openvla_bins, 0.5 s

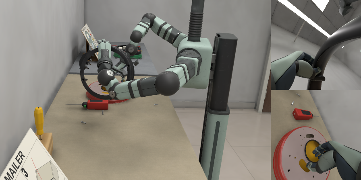R -98 -50 1717, 7 89 46, -95 20 -24, 30, tips 12 18 105, 17 61 106, 4 60 106, -10 62 102. L -137 -195 1343, -19 -30 93, -4 95 30, 0, tips 13 -35 103, 17 -45 104, 4 -46 103, -10 -44 100. Base. Camera 611, 5 -94 -33

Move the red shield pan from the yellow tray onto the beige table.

128 129 128 128 128 128 95 128 128 128 128 128 128 128 128 128 128 128 128 128 127 128 128 128 128 0 128 128 128 128 128 128 128 128 128 128 127 129 128 128 128
